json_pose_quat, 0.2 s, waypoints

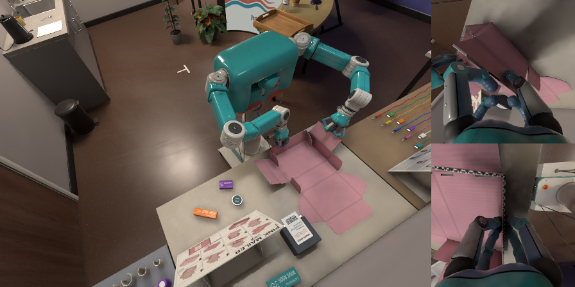R 383 -93 62, 24 -1 -97, -65 74 -17, 1, tips 0 -7 122, 7 0 123, 0 7 122, -8 0 123. L 496 99 141, -2 -46 -89, 6 89 -46, 16, tips 0 10 128, 19 0 91, 0 -19 91, -20 0 90. Base. Camera 799 -632 1035, -53 21 -82, 51 85 -11
{"right": {"position": [0.383, -0.093, 0.062], "rotation": [0.112, -0.357, 0.926, -0.046], "gripper": 0.001, "thumb": [0.000, -0.007, 0.122], "index": [0.007, 0.000, 0.123], "middle": [0.000, 0.007, 0.122], "ring": [-0.008, 0.000, 0.123]}, "left": {"position": [0.496, 0.099, 0.141], "rotation": [0.004, -0.034, -0.971, 0.237], "gripper": 0.016, "thumb": [0.000, 0.010, 0.128], "index": [0.019, 0.000, 0.091], "middle": [0.000, -0.019, 0.091], "ring": [-0.020, 0.000, 0.090]}, "base": [0.000, 0.000, 0.000]}

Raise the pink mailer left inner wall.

{"right": {"position": [0.384, -0.093, 0.057], "rotation": [0.107, -0.358, 0.926, -0.047], "gripper": 0.000, "thumb": [0.000, 0.014, 0.106], "index": [-0.027, 0.002, 0.093], "middle": [-0.001, -0.025, 0.094], "ring": [0.026, 0.001, 0.093]}, "left": {"position": [0.500, 0.149, 0.124], "rotation": [0.005, -0.034, -0.970, 0.242], "gripper": 0.000, "thumb": [0.000, -0.010, 0.116], "index": [0.019, 0.000, 0.092], "ring": [-0.019, 0.000, 0.090]}}
